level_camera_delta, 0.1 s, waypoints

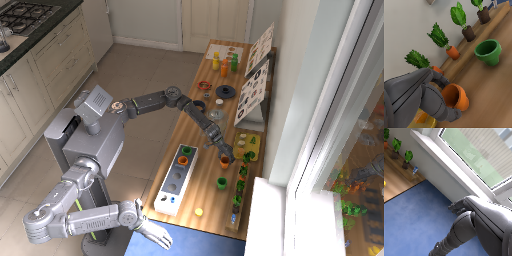R -137 1194 569, 0 100 0, 97 0 -24, 81, tips 13 -10 103, 18 89 104, 3 90 105, -11 90 102, -24 88 86. L 179 1392 1116, 1 100 0, -88 1 48, 47, tips 13 -10 105, 20 -70 106, 5 -70 105, -8 -34 50, -18 -34 45. Base. Camera 2306, 0 71 70, 100 0 0

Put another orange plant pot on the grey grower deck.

R499500500500500500500 L490452493500501501485t501487498i499507500m500506499r500500499l500500499 B500499500
